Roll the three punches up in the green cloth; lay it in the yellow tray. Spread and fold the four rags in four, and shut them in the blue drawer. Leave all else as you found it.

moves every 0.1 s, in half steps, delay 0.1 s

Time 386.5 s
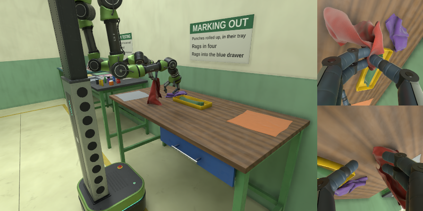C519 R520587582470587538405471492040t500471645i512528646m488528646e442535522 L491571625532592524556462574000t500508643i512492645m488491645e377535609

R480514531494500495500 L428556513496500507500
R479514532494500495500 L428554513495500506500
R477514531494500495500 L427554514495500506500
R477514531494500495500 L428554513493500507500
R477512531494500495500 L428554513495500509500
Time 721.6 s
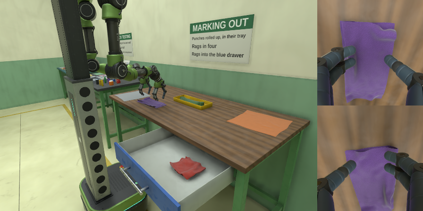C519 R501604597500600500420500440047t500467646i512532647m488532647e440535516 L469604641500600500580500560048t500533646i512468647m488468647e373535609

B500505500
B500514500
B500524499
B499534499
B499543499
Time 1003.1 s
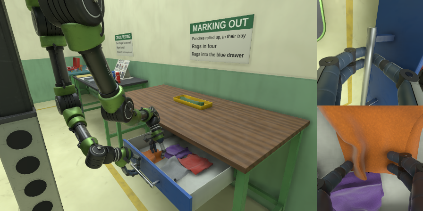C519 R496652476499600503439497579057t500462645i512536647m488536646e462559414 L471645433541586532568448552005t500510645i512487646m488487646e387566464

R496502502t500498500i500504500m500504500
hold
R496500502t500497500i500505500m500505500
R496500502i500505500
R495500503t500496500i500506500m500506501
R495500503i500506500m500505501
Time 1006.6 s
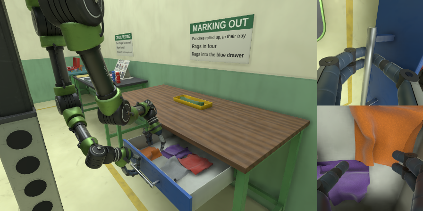C519 R494640480498600502424497564072t500455645i512545647m488544647e459561409 L471645433541586532568448552005t500510645i512487646m488487646e387566464

R492484509496454504500t500505500i500495500m500495500
R492490509497452506500i500495500m500495500
R492492509497452506500t500505500i500495500m500495500
R492492509499452507500i500495500m500495500
R492492509499454507500t500505500i500495500m500495500
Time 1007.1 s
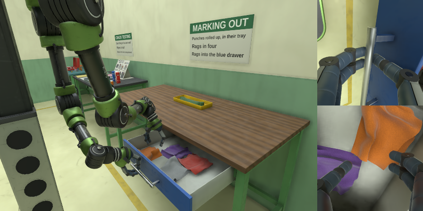C519 R492637481495600498407496537059t500462645i512538647m488538647e458562407 L471645433541586532568448552005t500510645i512487646m488487646e387566464

R492492509499454507500i500495500m500495500
R492494509499454507500t500505500i500495500m500495500
R489494509500452508500t500503500i500498500m500498500
R491498510499452510500t500509498i500493499m500493499
R491502513499452510500t500503500i500496500m500497500
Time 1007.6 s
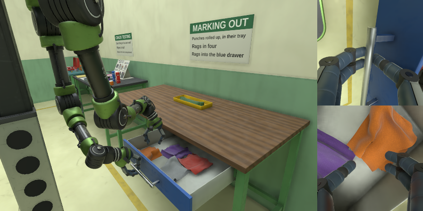C519 R491636483490599495401490506047t500468645i512533647m488532647e457563405 L471645433541586532568448552005t500510645i512487646m488487646e387566464

R492508515498454511500t500504500i500495500m500495500
R492510517498454511500t500502501i500496500m500496500
R492512517499454513500t500504500i500495500m500495500
R492510517499454513500t500504500i500495500m500495500
R492510517499456513500t500505500i500495500m500496500
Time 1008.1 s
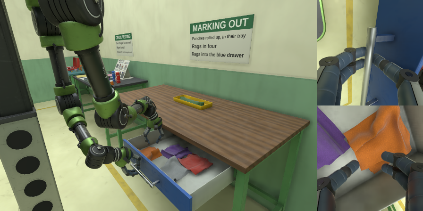C519 R489638487484598489405482474034t500474645i512525646m488525646e458562407 L471645433541586532568448552005t500510645i512487646m488487646e387566464

R492510515501460511500i500495500m500496500
R493508510502468510500t500504499i500496499m500497499
Rt500501500i500498500m500498500
R497500503t500505499i500497499m500497499
Rt500500501i500500501m500499501
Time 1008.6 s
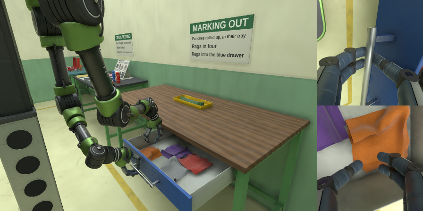C519 R488640489481597485415476454024t500479645i512520646m488521646e459561409 L471645433541586532568448552005t500510645i512487646m488487646e387566464

Rt500503500i500497500m500498500
Rt500498501i500501501m500500501
Ri500501500
R500502500499496501500m500501500
R500510503499488504500
R502518507499480510500
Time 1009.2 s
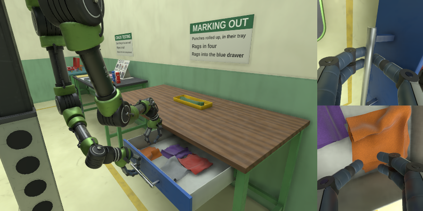C519 R488640489480597484416475452023t500479646i512520647m488520646e460561409 L471645433541586532568448552005t500510645i512487646m488487646e387566464

R502526510502474513500
R503530511501470514500
R503530511502470513500
R502526510502476510500
R499522504502486507500
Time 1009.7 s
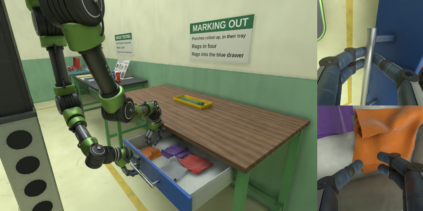C519 R489646492475595480429468437023t500479646i512520647m488520646e463559415 L471645433541586532568448552005t500510645i512487646m488487646e387566464

R499518501
R497518500
R497516500
R497514500
R499512499
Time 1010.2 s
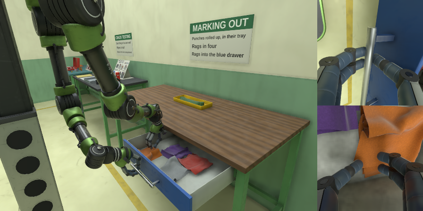C519 R488650492474594480431467435023t500479646i512520647m488520646e464557417 L471645433541586532568448552005t500510645i512487646m488487646e387566464

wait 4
Rt500498500
hold
hold
R497500497
Rt500498501
R497502497
Rt500497501
R496502499
R493500502
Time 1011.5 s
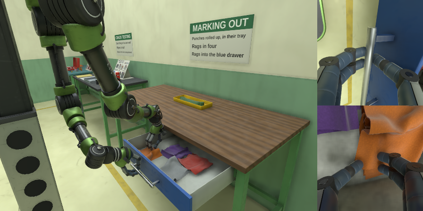C519 R488651492474595480431468435023t500480645i512520647m488520646e464557417 L471645433541586532568448552005t500510645i512487646m488487646e387566464

R490500505
R489500509
R488500511
R488500511
R486500509
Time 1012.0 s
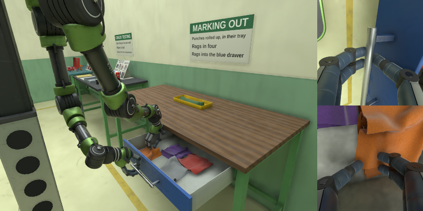C519 R487651494474595480431467435023t500479645i512520647m488520646e464557419 L471645433541586532568448552005t500510645i512487646m488487646e387566464

R486500509t500496501
R488500511
R488500511
R488500511
R488500511
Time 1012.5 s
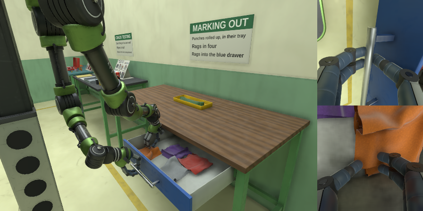C519 R485651496474594480431467435024t500479645i512520647m488520646e463556421 L471645433541586532568448552005t500510645i512487646m488487646e387566464

R488502508t500497502
hold
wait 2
R497502500
hold
Rt500496501
